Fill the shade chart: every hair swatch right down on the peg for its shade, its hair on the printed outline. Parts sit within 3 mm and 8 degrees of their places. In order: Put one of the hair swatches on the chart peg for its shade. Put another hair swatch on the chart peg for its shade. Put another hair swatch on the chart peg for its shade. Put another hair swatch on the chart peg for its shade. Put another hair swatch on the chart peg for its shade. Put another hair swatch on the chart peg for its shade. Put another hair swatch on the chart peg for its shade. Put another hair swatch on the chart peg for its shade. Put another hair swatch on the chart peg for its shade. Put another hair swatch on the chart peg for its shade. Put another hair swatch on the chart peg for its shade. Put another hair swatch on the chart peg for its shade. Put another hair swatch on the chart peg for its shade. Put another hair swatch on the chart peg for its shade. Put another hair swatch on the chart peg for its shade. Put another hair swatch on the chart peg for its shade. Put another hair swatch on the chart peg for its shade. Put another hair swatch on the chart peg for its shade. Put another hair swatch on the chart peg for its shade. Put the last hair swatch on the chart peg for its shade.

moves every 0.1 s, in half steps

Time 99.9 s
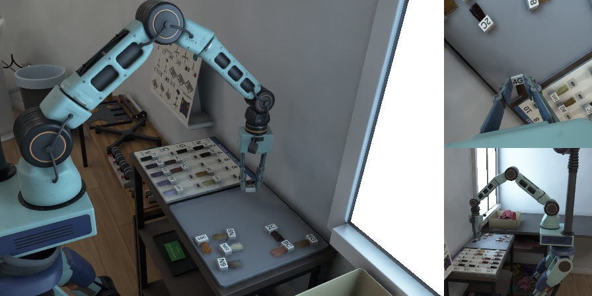C529 R529673515500600500402500480031e467548484

R426500602502404501500
R426500602502404501500
R426500602502406501500
R422500605502404501500
R424500601500406500500
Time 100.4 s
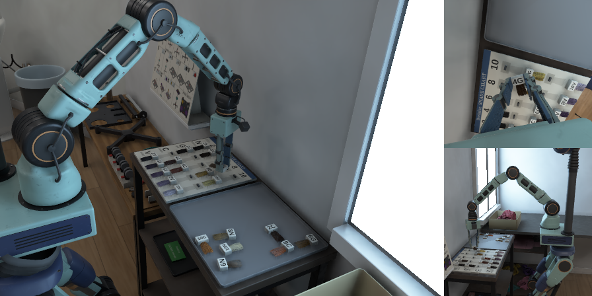C529 R507673542500600500455500411031e462547490

R426502602500406500500e483514539
R427502601502406501500
R432506592502416501500
R444506576501428498500
R455508562503444499500
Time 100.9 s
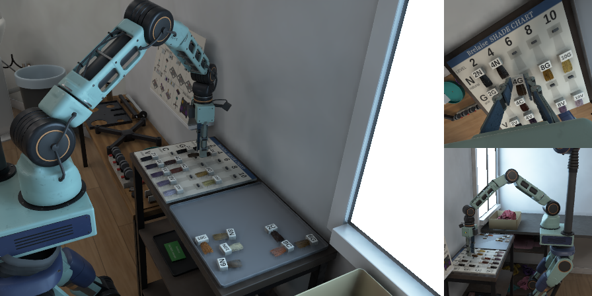C529 R489674566500600500532500405031e459552499

R468508544502462501500
R483508525502476501500
R492506514500486500500
R497504505
hold
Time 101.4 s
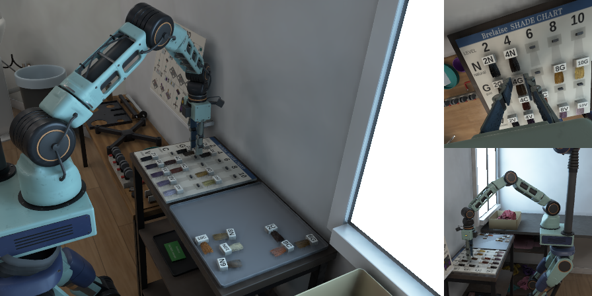C529 R485676571500600500547500412031e459555503

hold
R500500500500500500500
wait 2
R497508501
R496518500
R496520500
R498516499
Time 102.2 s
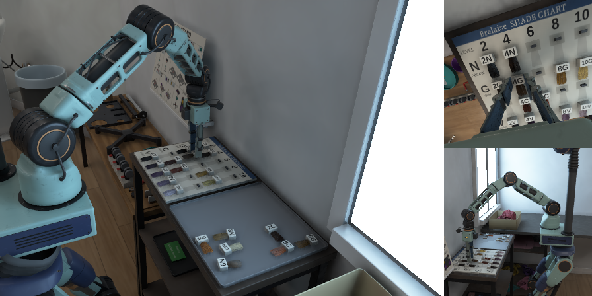C529 R484679571500600500547500412031e459557504

R500512500
R500512500
hold
hold
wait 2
R500504500500498500511
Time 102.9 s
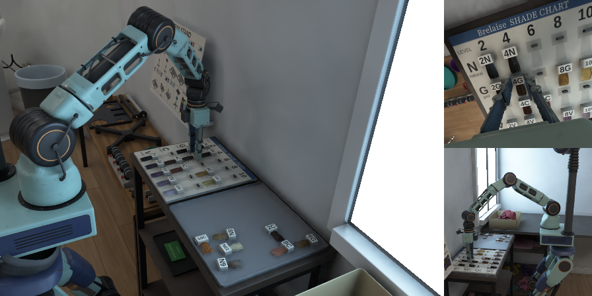C529 R484680571500600500547500412031e459558504

hold
R500502500
hold
R500488500
R500472500
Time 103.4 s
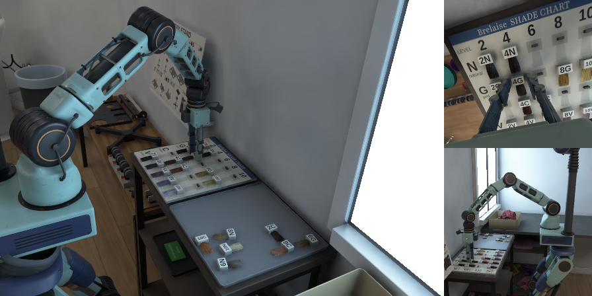C529 R484680571500600500547500412043e459558504

R505468491500504500500
R514478478500512500500
R527490456500520500500
R541496433500530500500
R552496415500540500500
